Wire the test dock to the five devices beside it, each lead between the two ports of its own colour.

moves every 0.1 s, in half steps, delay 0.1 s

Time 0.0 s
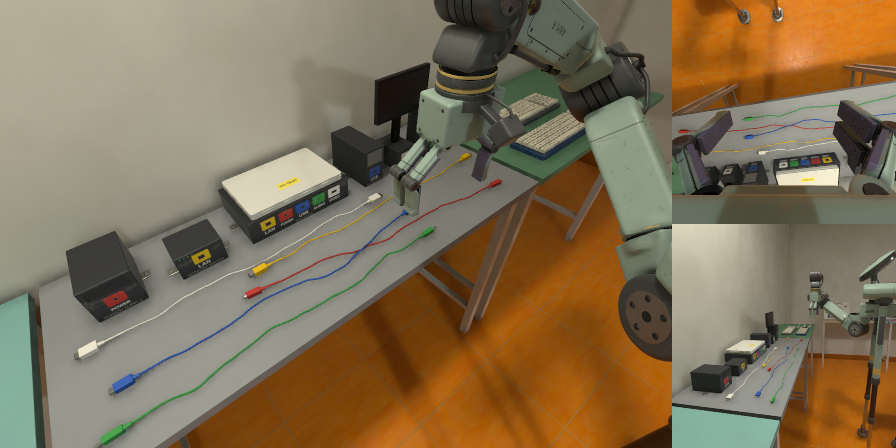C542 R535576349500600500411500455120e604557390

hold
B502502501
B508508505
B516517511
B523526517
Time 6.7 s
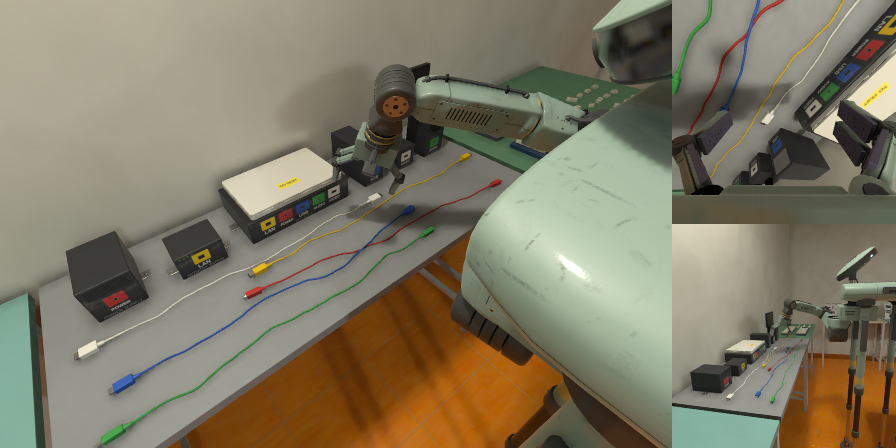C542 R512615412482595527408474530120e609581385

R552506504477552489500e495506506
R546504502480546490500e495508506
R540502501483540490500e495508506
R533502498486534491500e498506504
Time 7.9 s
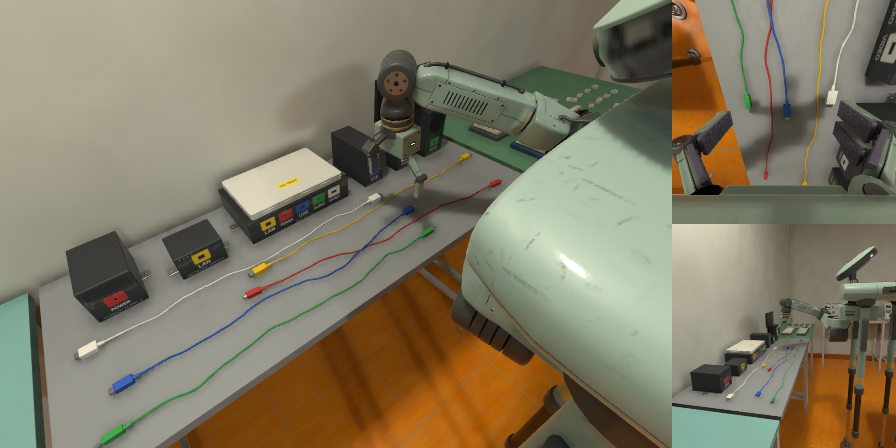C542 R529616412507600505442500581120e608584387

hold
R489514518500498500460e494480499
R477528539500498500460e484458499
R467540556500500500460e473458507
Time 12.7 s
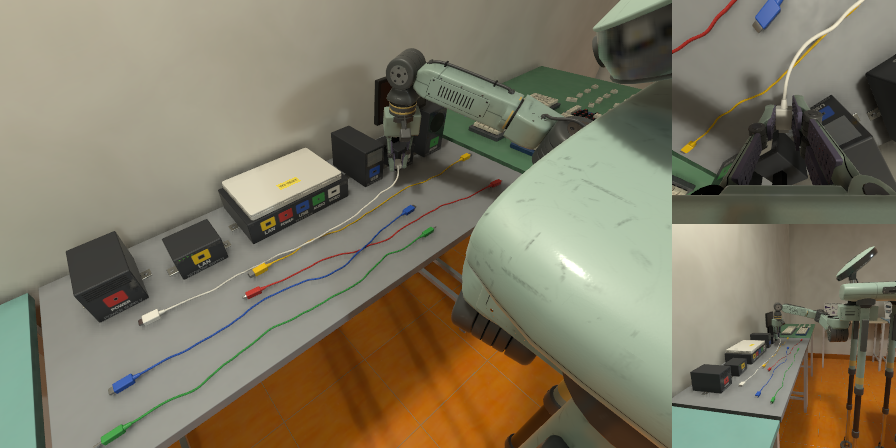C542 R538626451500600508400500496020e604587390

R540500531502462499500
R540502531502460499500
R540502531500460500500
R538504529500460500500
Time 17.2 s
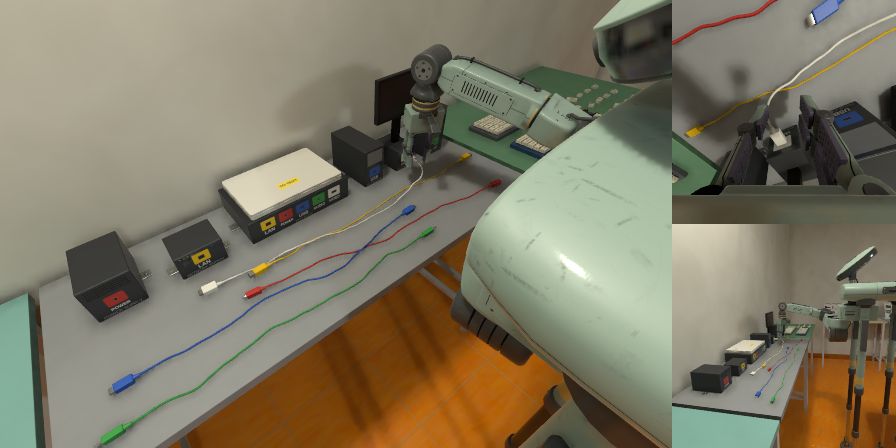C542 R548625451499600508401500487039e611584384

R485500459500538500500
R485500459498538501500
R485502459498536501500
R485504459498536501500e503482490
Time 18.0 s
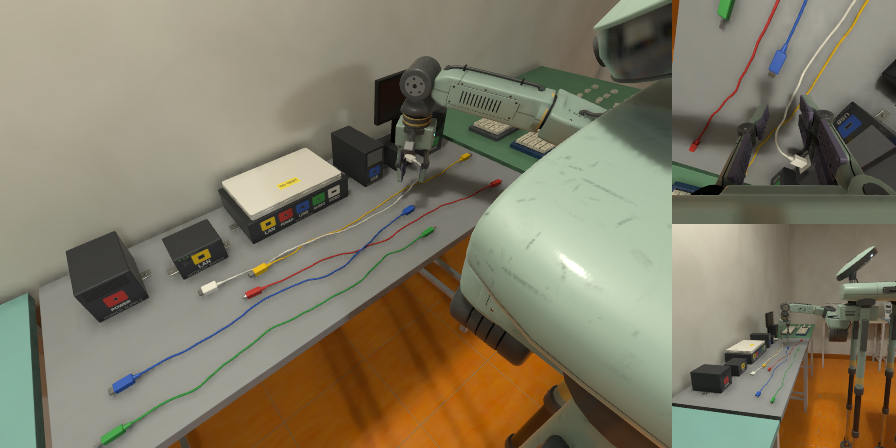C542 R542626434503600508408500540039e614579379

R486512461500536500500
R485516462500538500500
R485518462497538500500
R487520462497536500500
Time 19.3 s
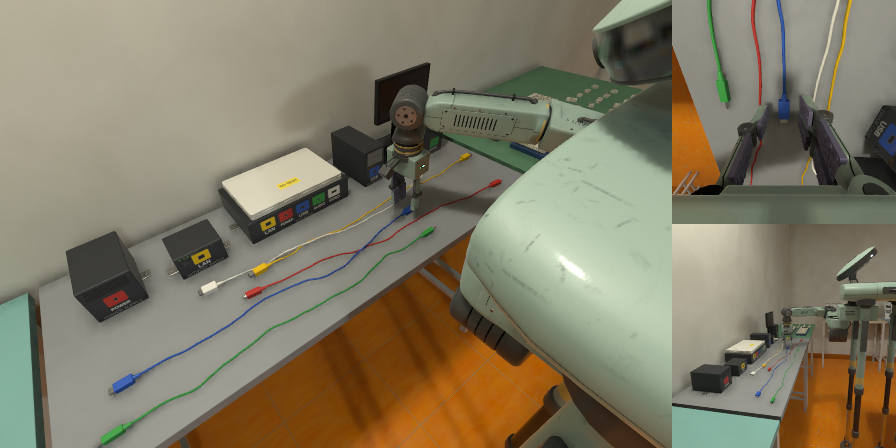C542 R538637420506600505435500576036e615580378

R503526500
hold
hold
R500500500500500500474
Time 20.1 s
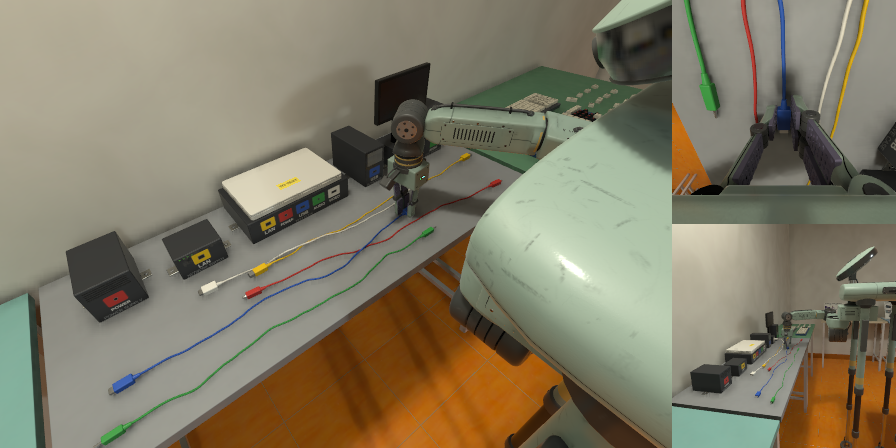C542 R538643421506600505435500576016e616584379

hold
hold
hold
hold
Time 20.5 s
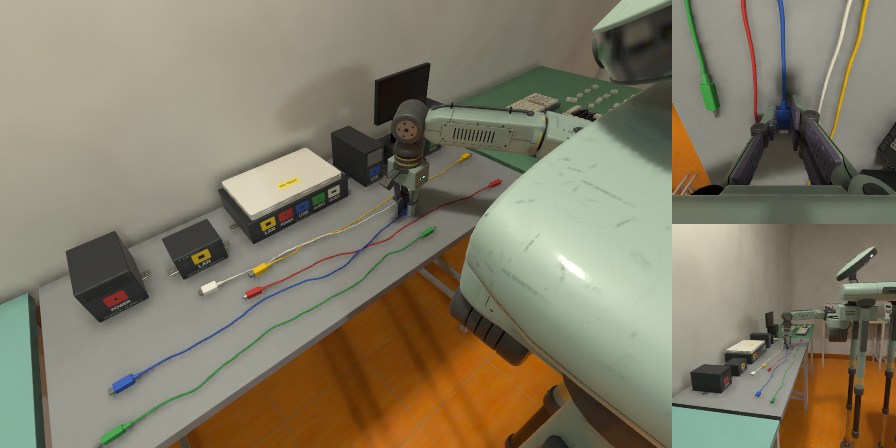C542 R538643421506600505435500576016e616584379

hold
R500480500500492500500
R500462500500482500500
R500456503500472500500e499482496
R500464503498466501500
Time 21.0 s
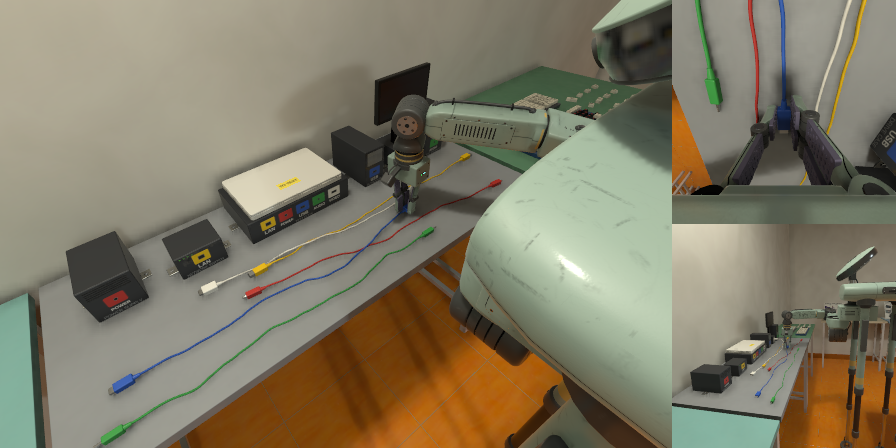C542 R538639421506600506431500572016e616582378

R499468506500464500500
R497470507500462500500
R494470512500462500500
R492474516500462500500
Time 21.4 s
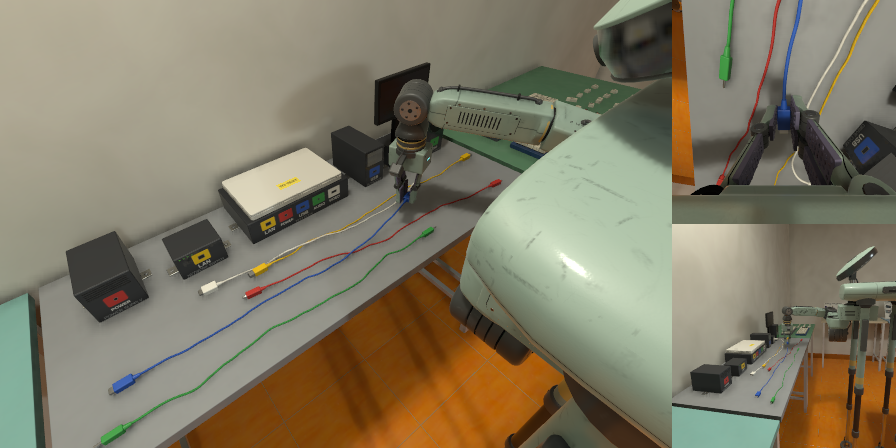C542 R538631422504600507413500550016e616581378

R492480520499462498500e488498511
R492482526500462500500e487498512
R490486527500462500500
R488492528502462499500
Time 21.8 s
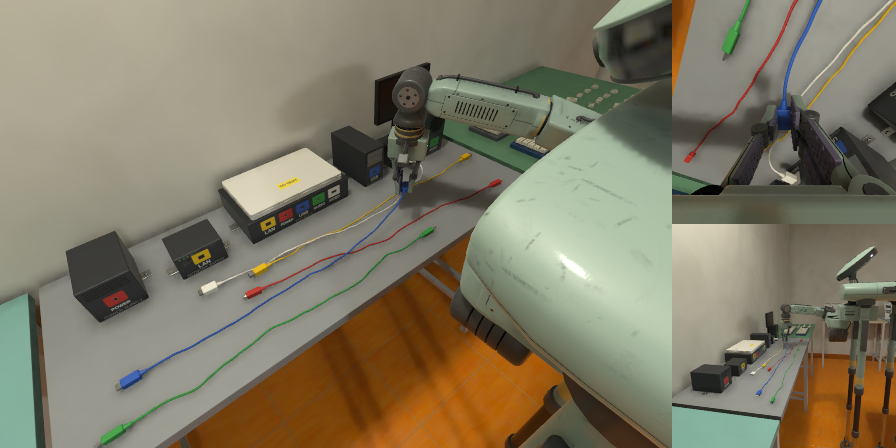C542 R536627426502600507404500527016e614581380

R490496530502462499500
R488498531500462500500
R490500530500462500500
R490502530501462502500e485506513
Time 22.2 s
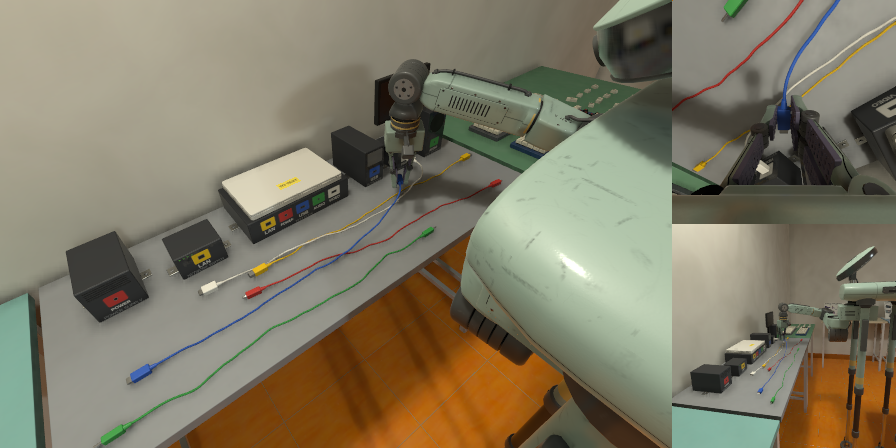C542 R534626432500600508400500500016e611584384

R490502530501462502500
R488502528500462500500
R487506529500462500500
R487510529502462499500
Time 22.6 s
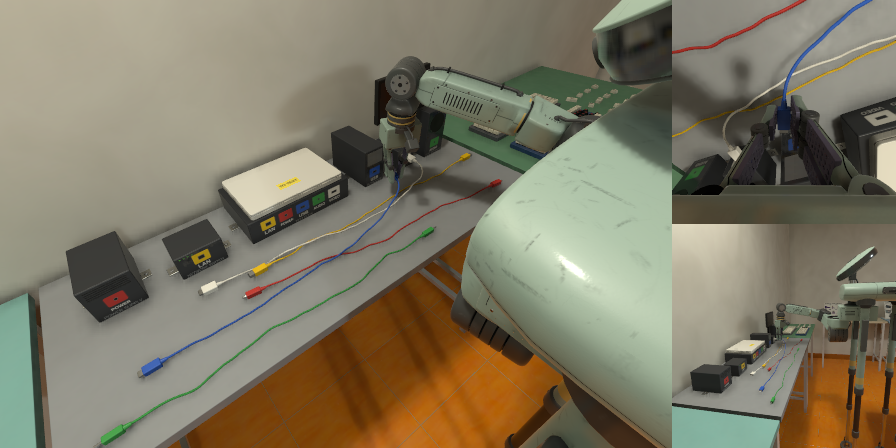C542 R531626439498600507405500469016e606586388

R490514527503464500500
R490518524501464502500
R491528519500470500500e491514509
R491534514500480500500
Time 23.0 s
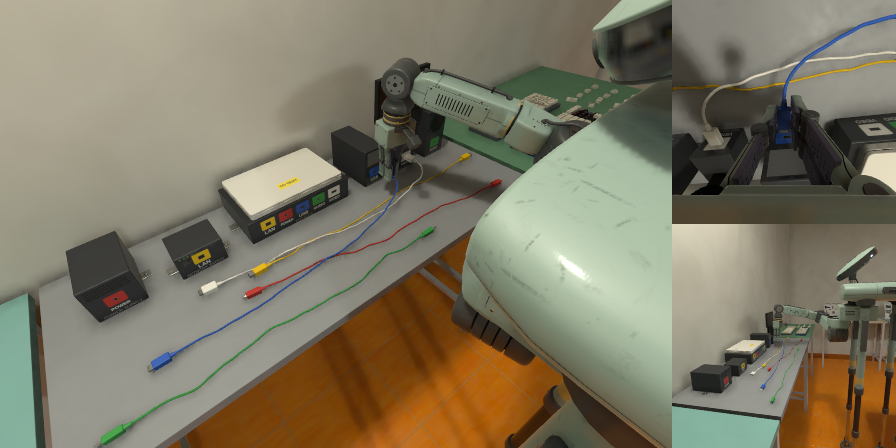C542 R529629444496600507414500448016e604589390

R496526508502490499500
hold
R500500500500500500500
hold
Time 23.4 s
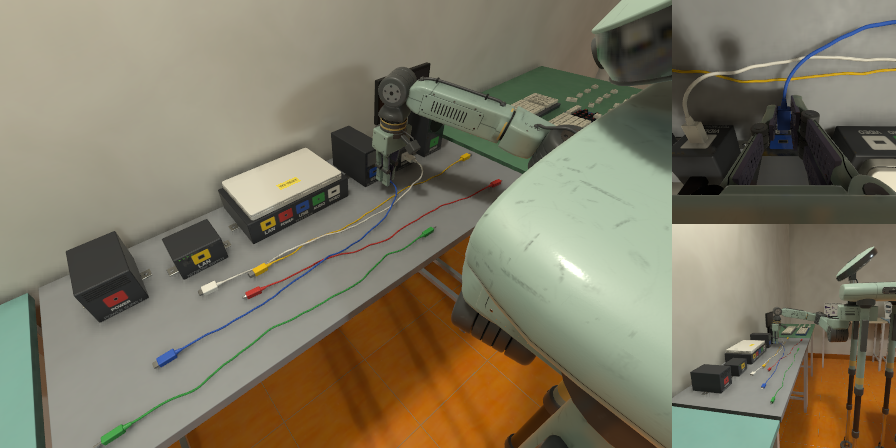C542 R528634446495600507420500440016e603591391

hold
R494500509
R486498518
R484500519
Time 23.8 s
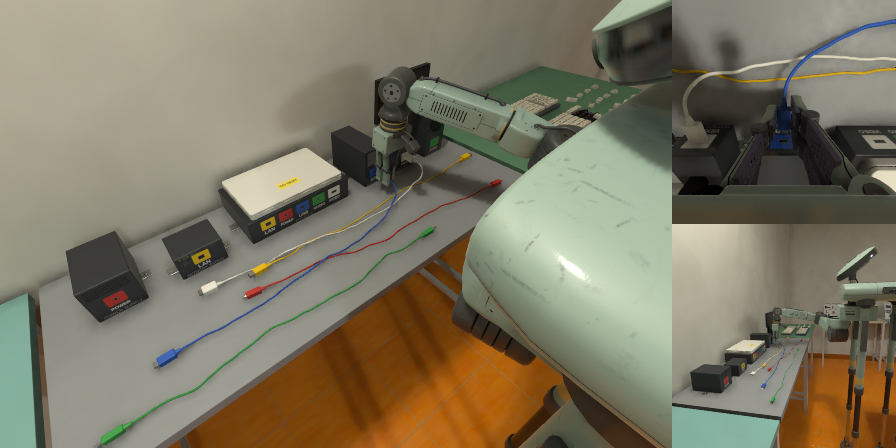C542 R528634447495600506420500441016e603592392

R489500515
R492500513
R491500514
R484500519
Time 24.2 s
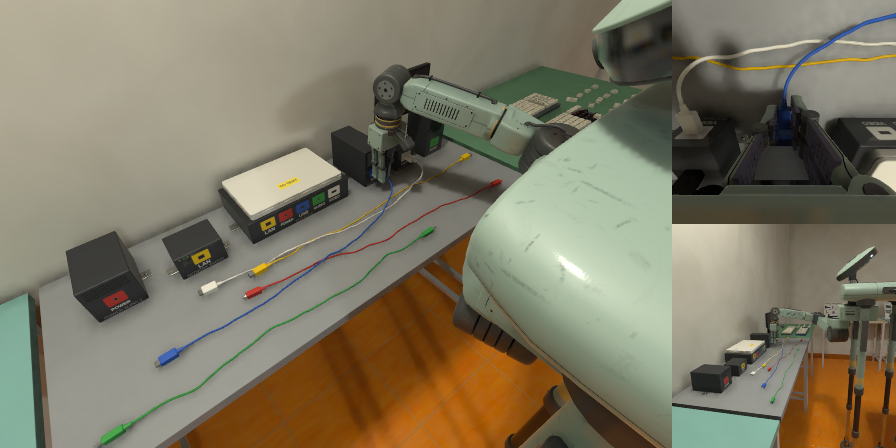C542 R525634450496600506420500441016e599591394

R482500523
R484500519
hold
R495500506
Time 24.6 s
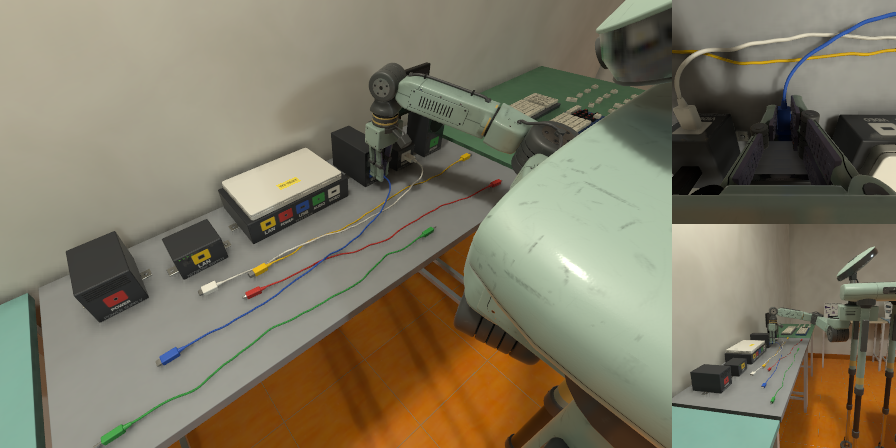C542 R524633451497600504420500440016e596591396

R500500497e517496490
R502500496
hold
hold
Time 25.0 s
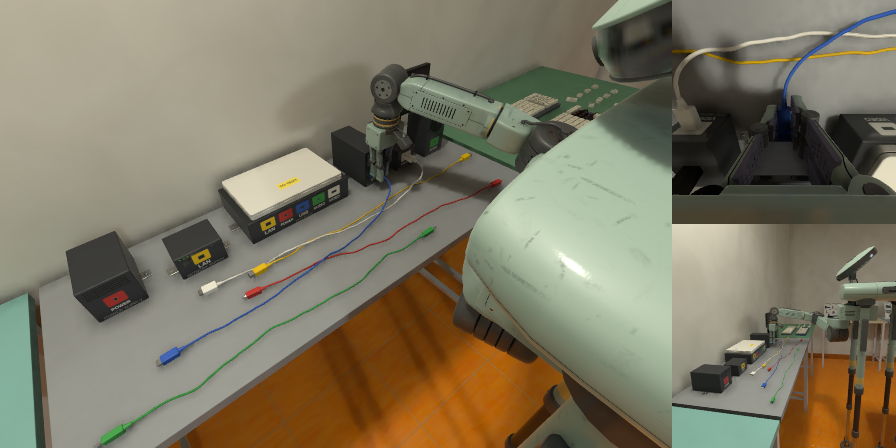C542 R524634451496600507419500441016e598591394

R500500497500500500510
hold
hold
hold
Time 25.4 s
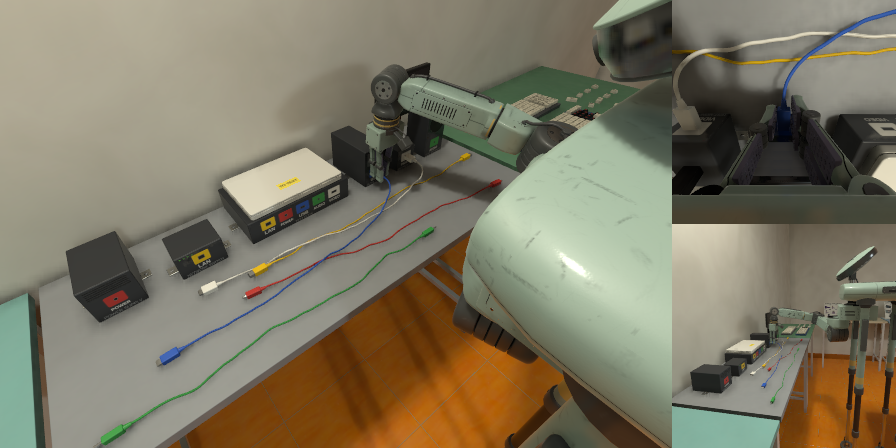C542 R524634451496600507419500441020e598591394

R500494497500498500500
R500472480500494500500
R498450460500490500517
R471452440500478500500
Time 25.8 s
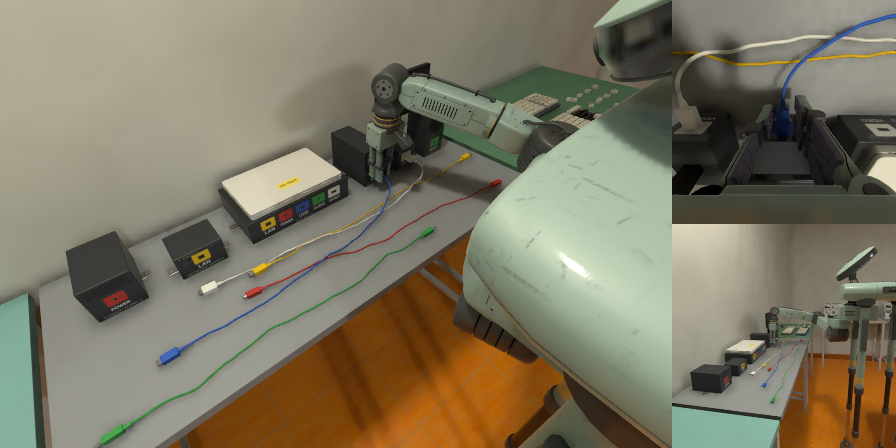C542 R525632449495600507420500439026e599590394

R438470429498468501500e483484507
R417490427498462501500e467488516
R413498427499462498500e459494522
R408500428500462500500e450500526
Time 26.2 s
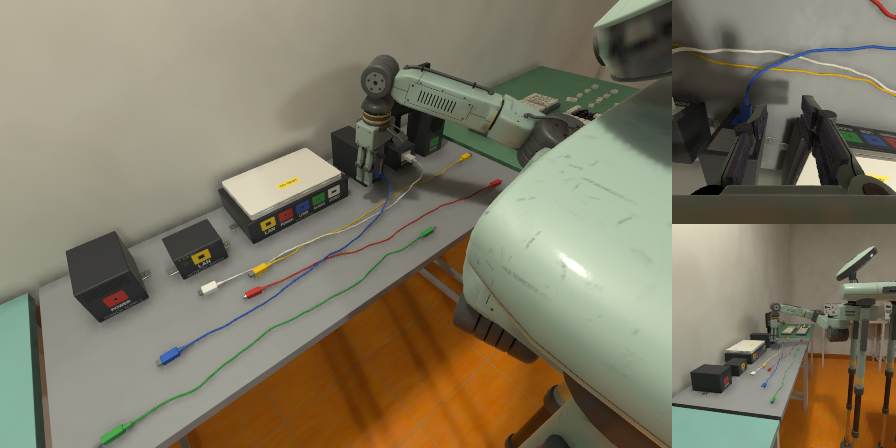C542 R512625434494600505437500423043e594587396

R407500429500462500500e441498528
R411502431498464501500e442498525
R412500430498464501500e436496524
R410500430498462501500e429498524
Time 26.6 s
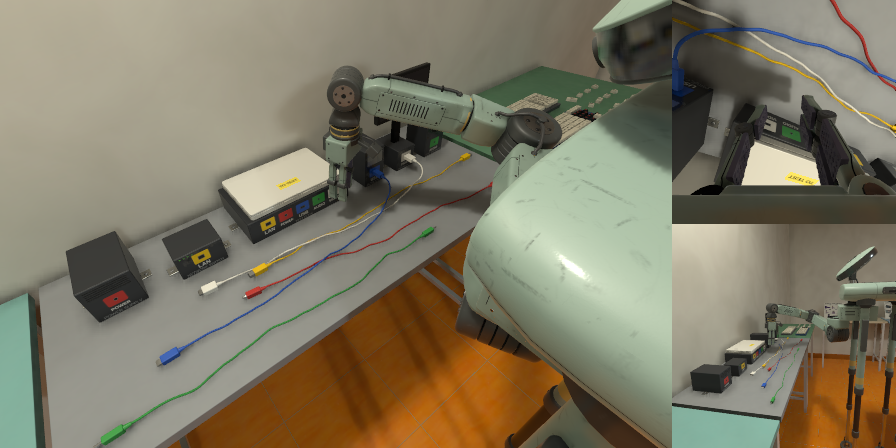C542 R493625419493600504459500409043e582586401

R410502430500462500500e420500523
R411502431500462500500e415498519
R411502429500462500500e415496515
R410500430498462501500e409498511
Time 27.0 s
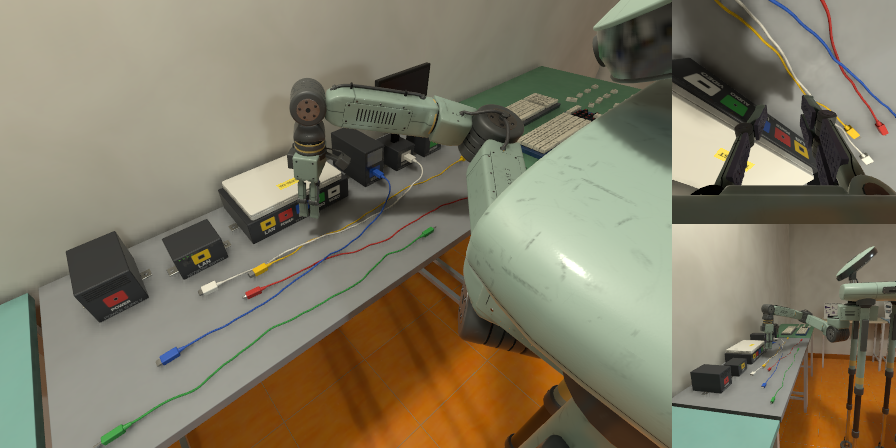C542 R477625407493600502482500402043e569585405

R410500430498464501500e410494506
R411500431498464501500
R408500428501462502500
R412502430501464502500
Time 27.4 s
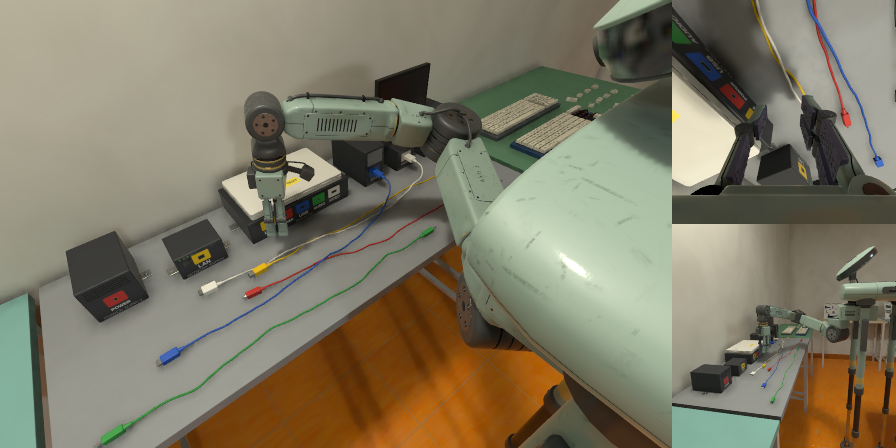C542 R456625390493600499512500401043e544584406

R411504429500462503500e402500484
R412510430498462501500e403502479
R413518432500464500500e405508475
R422530440501466502500e418516475
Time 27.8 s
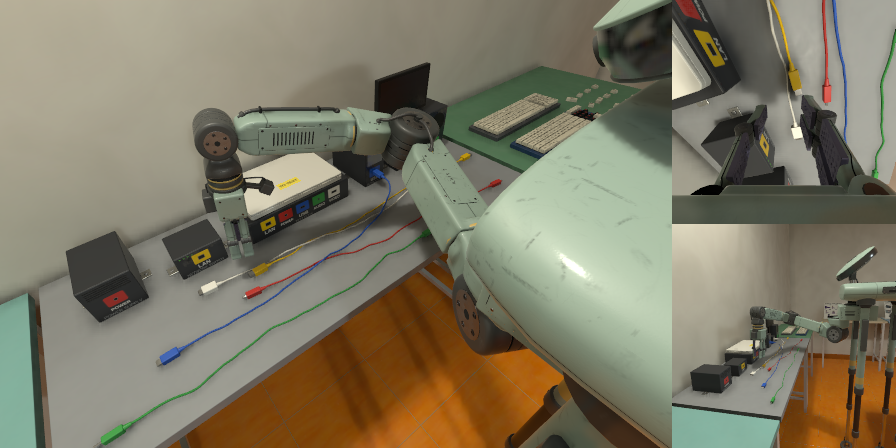C542 R440626377493600497536500407043e529584403

R434534449500470503500e434514477
R462522471500482503500e462510485
R487508489
hold
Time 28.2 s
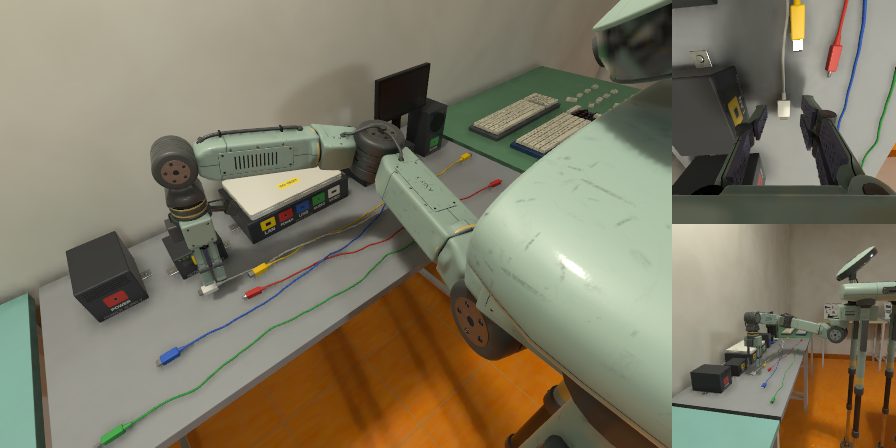C542 R426632367494600496554500416043e514587398

hold
hold
hold
R501500502
hold
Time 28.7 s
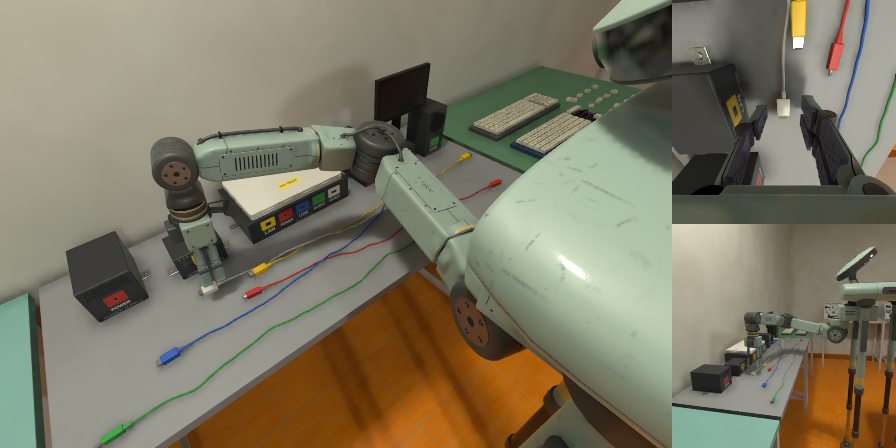C542 R427632367493600496554500416043e515587398

R501500502
hold
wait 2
R496524498500500500487
R492548496
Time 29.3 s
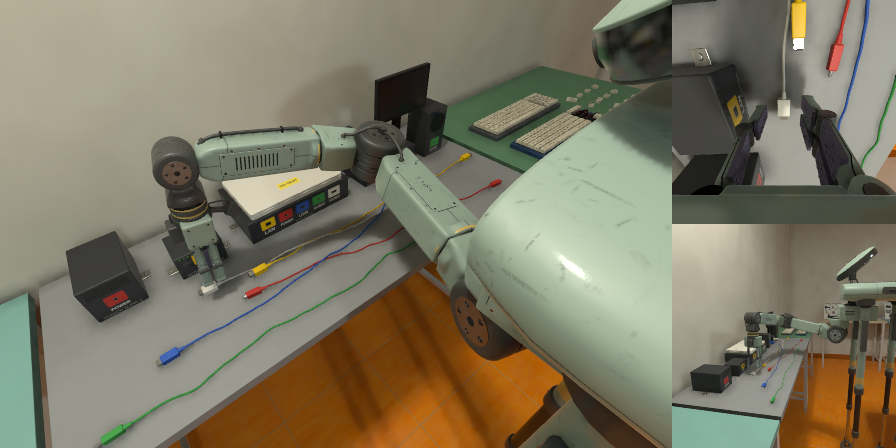C542 R427632367493600496554500416043e515587398

R489558495
R492546496
R499526498
R500508500
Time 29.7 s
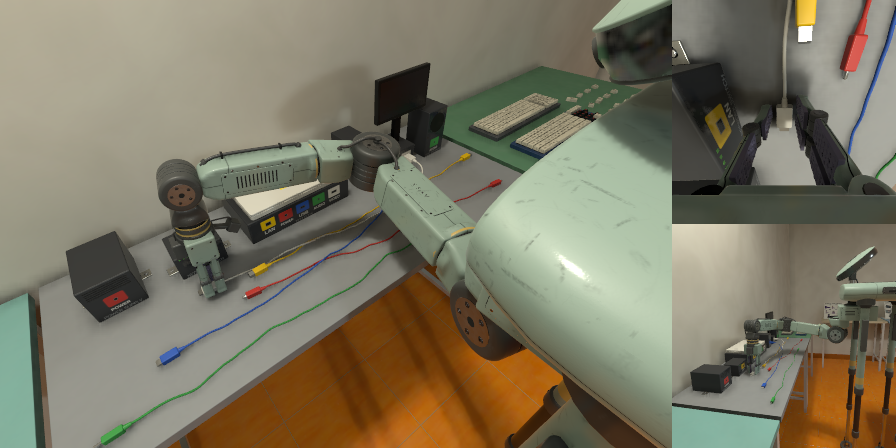C542 R425642366493600496554500416030e514593399

hold
R500502500500500500470
hold
hold
hold
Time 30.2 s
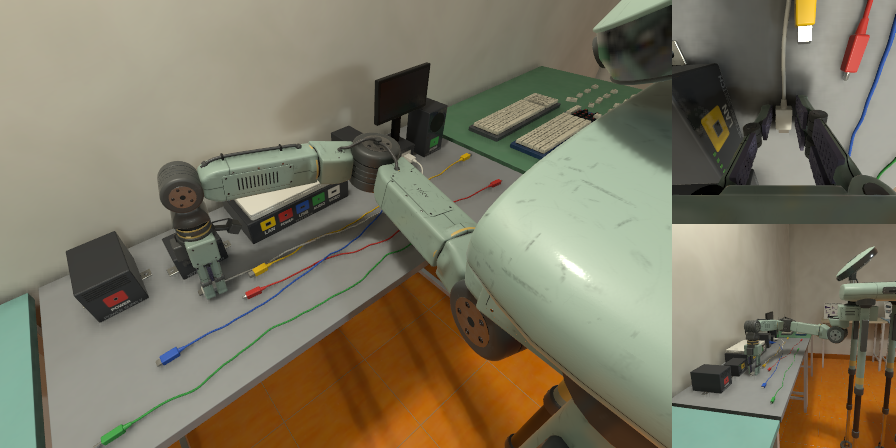C542 R425643366493600496554500416026e514594399

R498500501
hold
hold
hold
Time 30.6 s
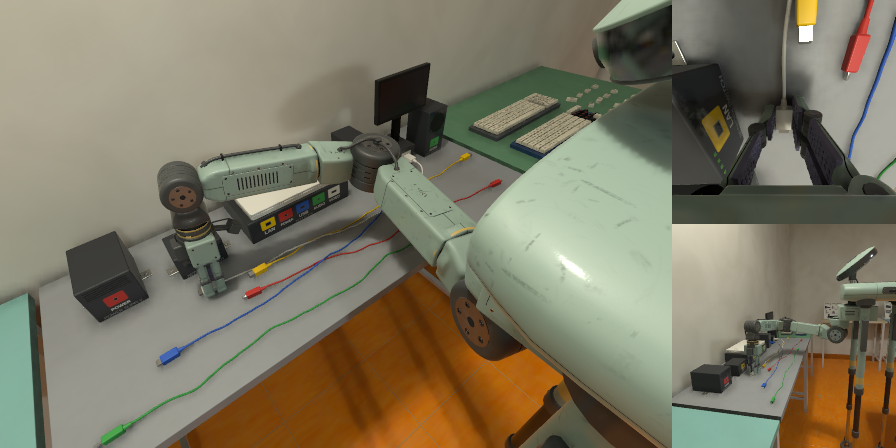C542 R425643366493600496553500416020e514594399

hold
hold
R500468500500508500500e500476497
R504436502500516500500e501458494
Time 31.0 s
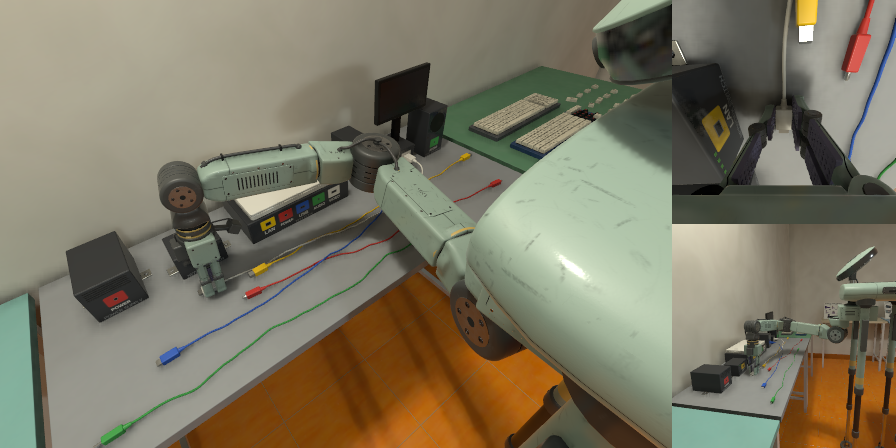C542 R425643366493600496553500415020e514594399

R517418513500526500500e517452500
R534430527499534498500
R552450541499538498500
R565478549499538498500
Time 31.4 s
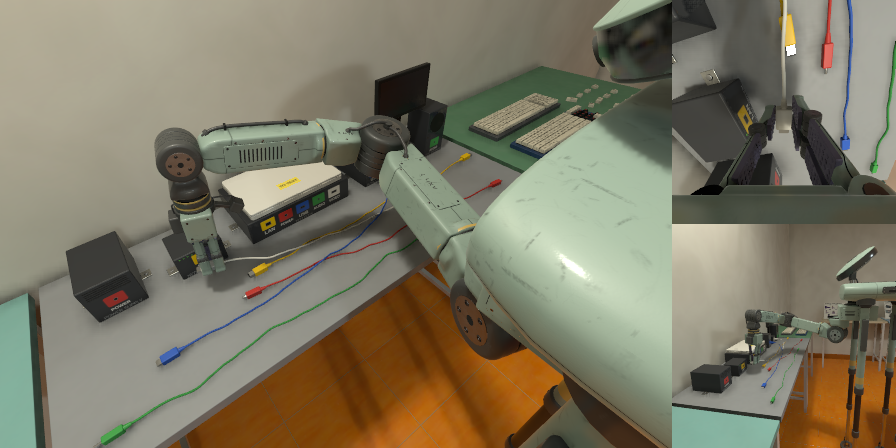C542 R430627370492600497535500406020e517585399

R573494556502538499500e581488523
R577500558502538499500
R574500555500538500500
R574500558499538498500
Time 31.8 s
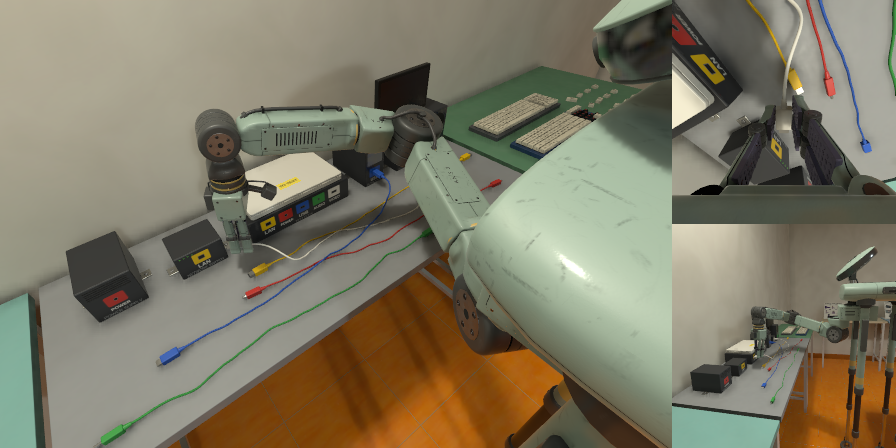C542 R445626381492600500509501400020e533583404

R574500558499538498500e580496508
R573500556499538498500e580494504
R574500558500538500500e582494500
R574500558500538500500
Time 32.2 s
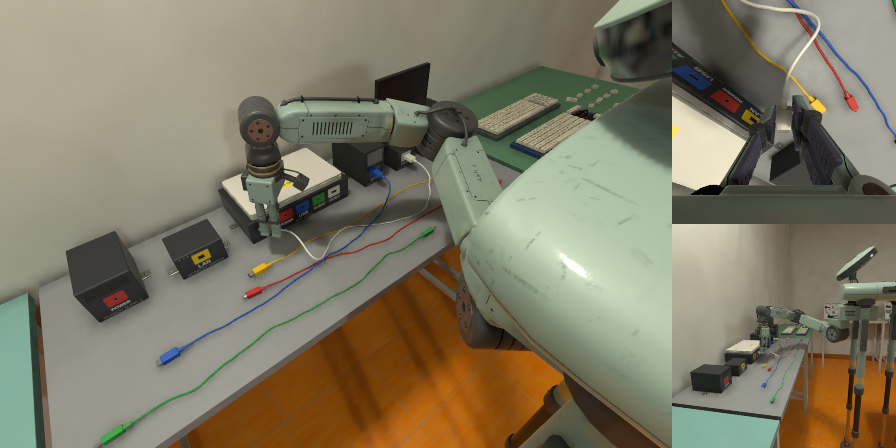C542 R460626393492600501481500402020e550583406

R573500556500538497500
R572500554500538497500
R574500558500540500500e572498487
R573500556500538500500e570494484
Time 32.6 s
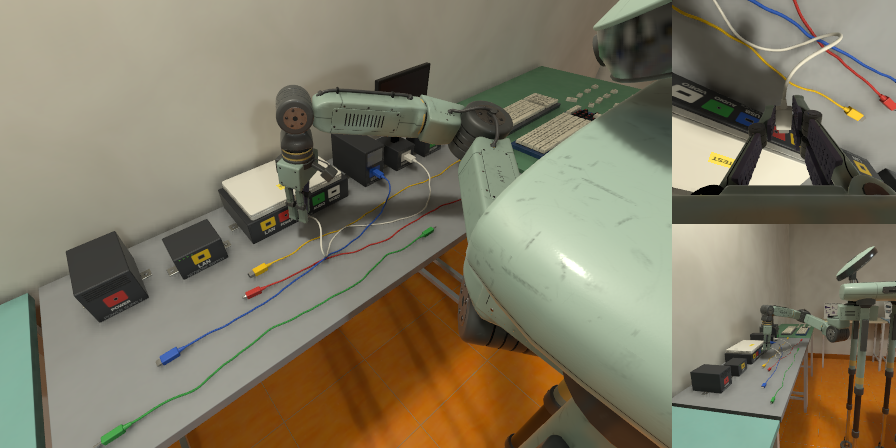C542 R475626404493600503455500411020e566584405

R577500558502538499500e570496481
R575500556500538497500e563500481
R572506554499538498500e556504482
R566516553500536500500e553506481
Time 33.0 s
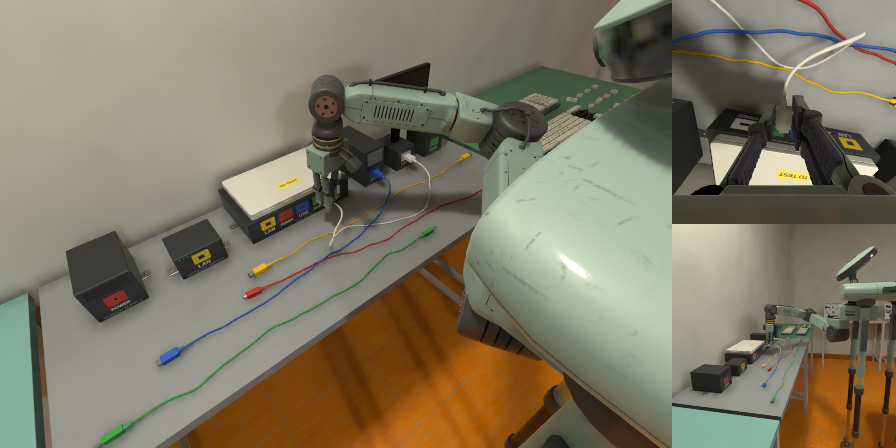C542 R491626416494600505432500427020e580583401

R546536543500528500500
R525546531502520499500
R506534515
R502514506
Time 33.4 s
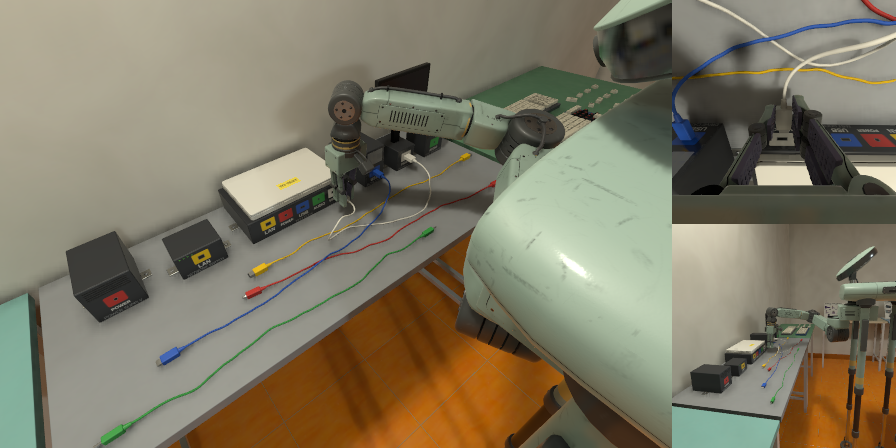C542 R499633424495600506420500440020e588586399

R500502500500500500500
hold
hold
hold
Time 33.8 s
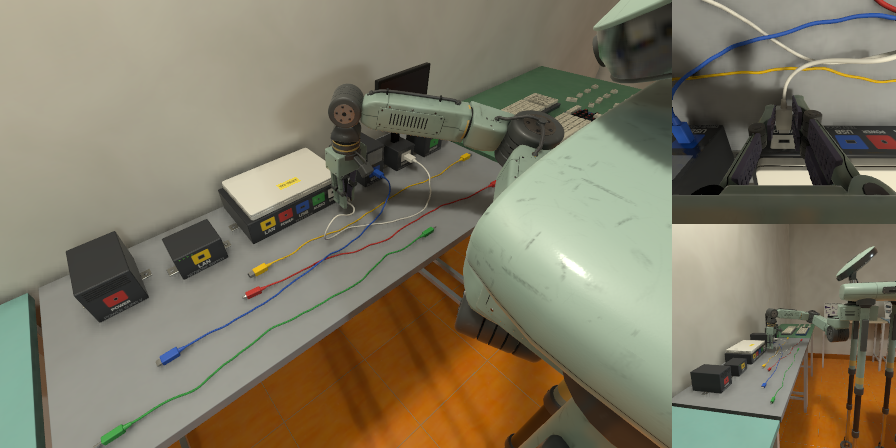C542 R499634425496600507420500441020e588587399

hold
hold
hold
hold
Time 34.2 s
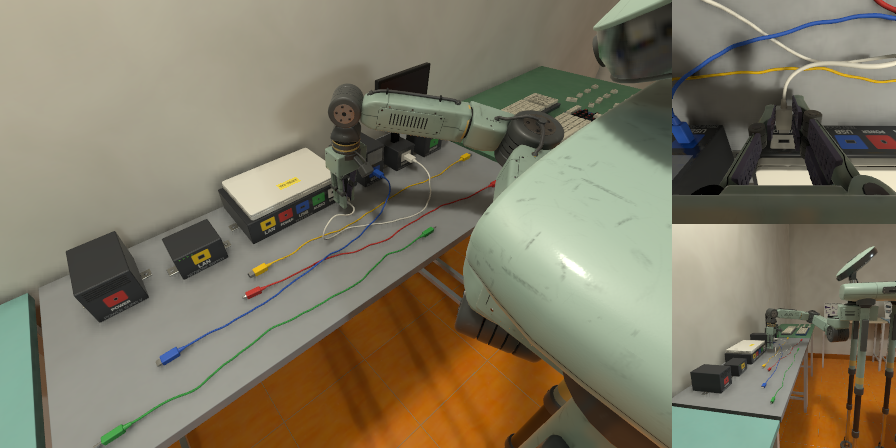C542 R499634425495600506420500441020e588587399

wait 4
R494500509
R489500518
R487500519
R489500515
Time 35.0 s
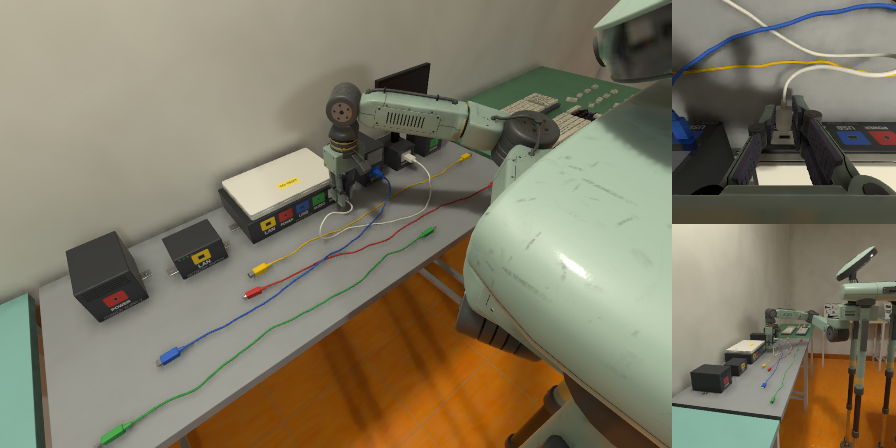C542 R498634427496600506419500441020e587587400

R489498513
R489500515
R485500521
R483500525e484494505
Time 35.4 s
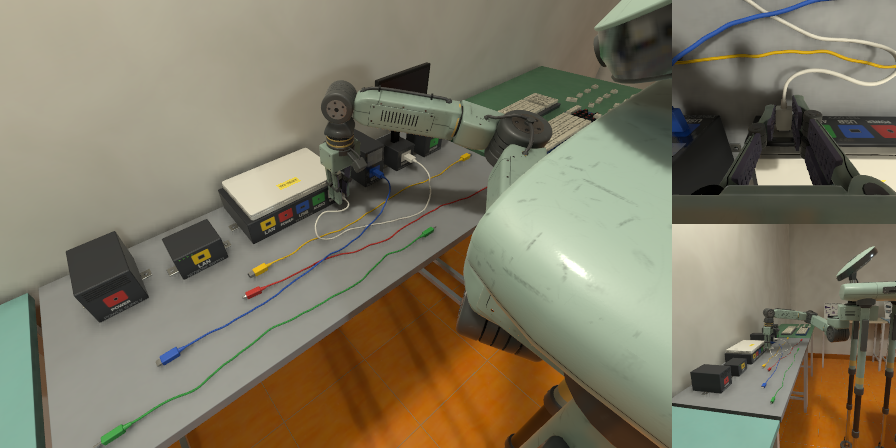C542 R495634430496600505420500440020e583588401

R487500519
R490500517
R496500508
R503500498
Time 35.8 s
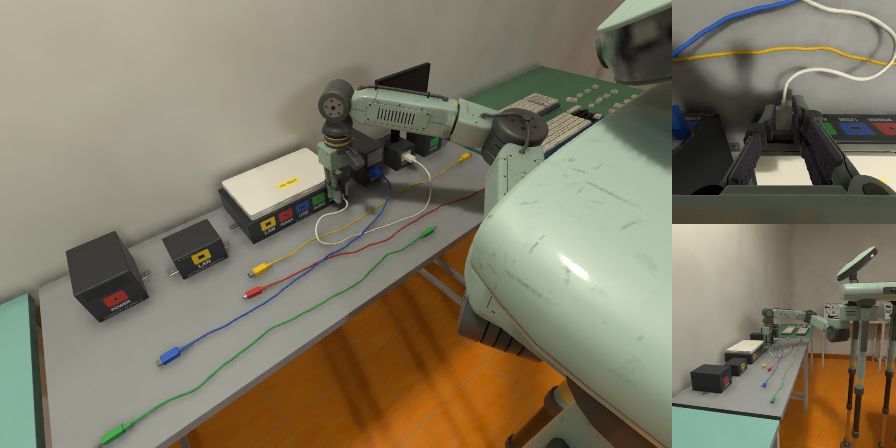C542 R495634430497600505420500440020e582587401

R505500496
hold
hold
R502498499500500500510
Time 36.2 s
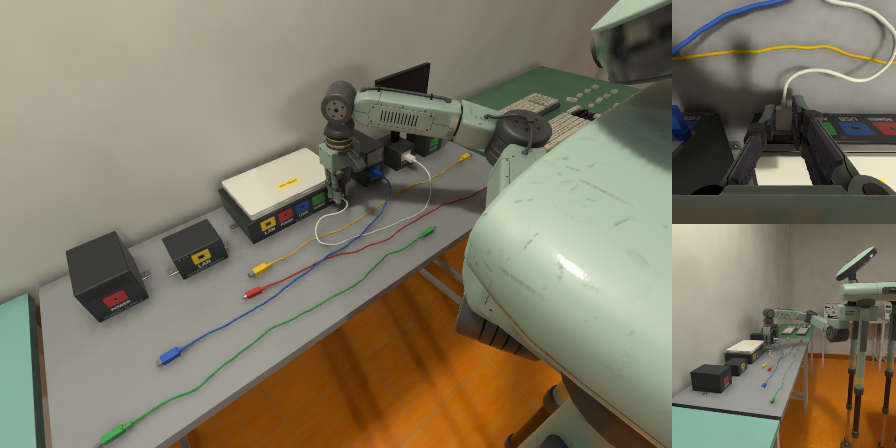C542 R495634430495600507420500440020e584587401

hold
hold
hold
R502498496
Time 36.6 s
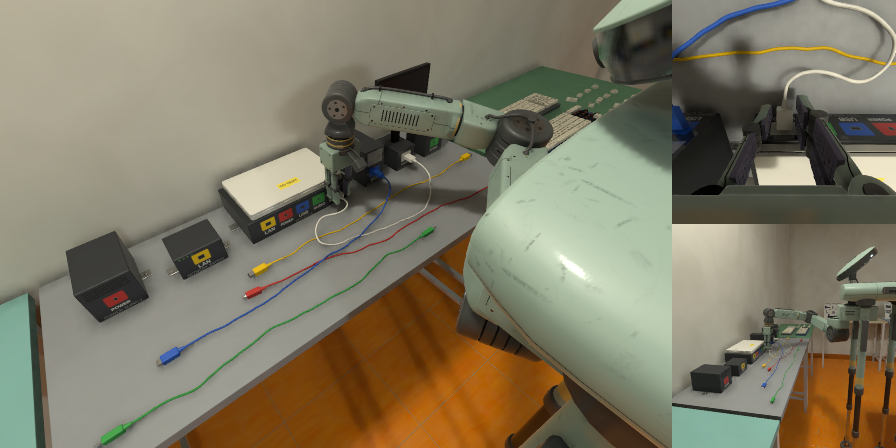C542 R496634430495600507420500440030e584587401

R506476481500496500500
R507454463500488500505
R494452447500476500500e501476494
R479468441499466498500e490480500
